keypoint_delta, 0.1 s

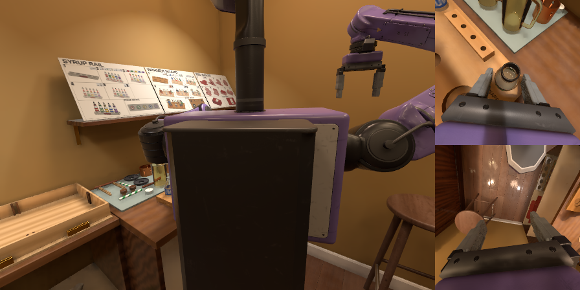R 461 3 661, 0 100 0, -96 0 27, 94. L -38 367 1031, -69 72 -4, -5 0 100, 62. Base. Camera 428, -1 23 97, 100 4 0

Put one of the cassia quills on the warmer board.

R500500500 L516469500500500500500500500 B500500500
